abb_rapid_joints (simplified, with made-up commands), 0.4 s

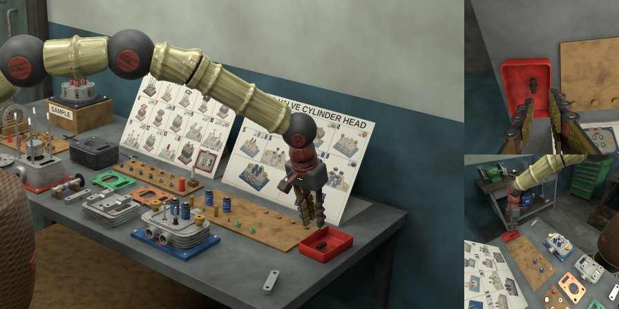R joints 0 56 18 45 19 48 -57, 896 64 93, 23 24 -94, -71 70 0, 22. Torso joints 252. Base. Camera 595 -1530 929, 5 92 -38, 100 -4 3
MoveAbsJ [0.2,56.1,18.2,45.2,19.2,47.7,-57.3], v10, fine, tool0;
g_MoveTo 21.8;
Set_torso [252.1];
Set_base [0.0,0.0,0.0];

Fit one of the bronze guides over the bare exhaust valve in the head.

MoveAbsJ [-5.3,42.7,25.0,59.6,14.7,42.3,-51.1], v300, fine, tool0;
Set_base [0.2,0.0,0.0];
